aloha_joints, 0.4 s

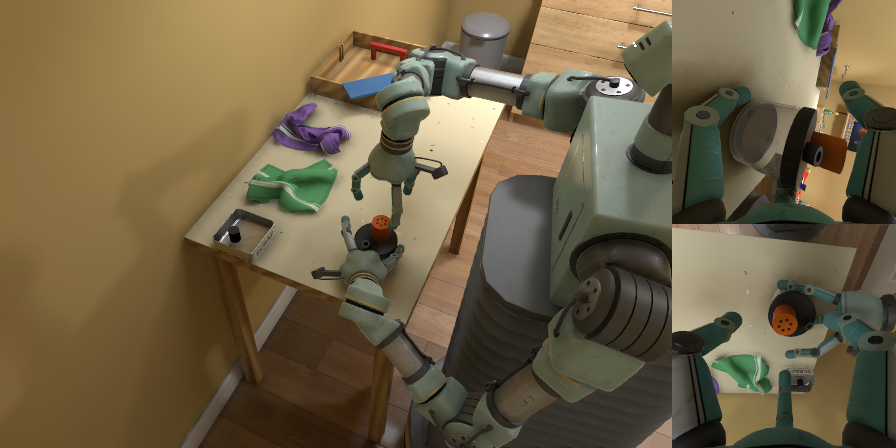R joints 79 25 -68 121 -148 141 163, 406 -81 181, 6 2 -100, 57 82 5, 100, tips 0 -60 146, 50 28 147, -48 29 147. L joints 15 9 -22 111 -143 84 -37, 446 -54 51, 24 -88 -41, 57 -22 79, 124, tips 0 74 147, 48 -22 150, -72 -42 146. Torso joints 354. Base. Camera 283 663 961, 20 -63 -75, -96 -28 -1
[0.259, 0.165, -0.384, 1.934, -2.499, 1.468, -0.648, 0.88, 0.000, 0.074, 0.147, 0.048, -0.022, 0.150, -0.072, -0.042, 0.146, 1.373, 0.441, -1.181, 2.118, -2.586, 2.456, 2.845, 0.70, 0.000, -0.060, 0.146, 0.050, 0.028, 0.147, -0.048, 0.029, 0.147, 0.354, 0.000, 0.000, 0.000]

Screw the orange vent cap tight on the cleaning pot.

[0.230, 0.250, -0.330, 2.005, -2.436, 1.503, -0.641, 1.00, 0.000, 0.082, 0.146, 0.092, -0.053, 0.132, -0.066, -0.039, 0.149, 1.419, 0.501, -1.139, 2.384, -2.652, 2.410, 2.831, 0.77, 0.000, -0.063, 0.146, 0.055, 0.031, 0.147, -0.054, 0.031, 0.146, 0.354, 0.000, 0.000, 0.000]
